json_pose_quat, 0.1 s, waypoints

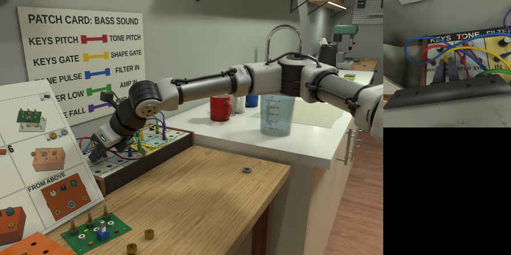R 934 39 34, 70 9 -71, 13 -99 0, 9. Base. Camera 339 546 342, 50 -81 -30, -85 -52 0
{"arm": {"position": [0.934, 0.039, 0.034], "rotation": [0.023, -0.923, -0.063, -0.378], "gripper": 0.009}, "base": [0.000, 0.000, 0.000]}

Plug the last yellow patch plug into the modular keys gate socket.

{"arm": {"position": [0.936, 0.039, 0.036], "rotation": [0.022, -0.925, -0.062, -0.373], "gripper": 0.000}}
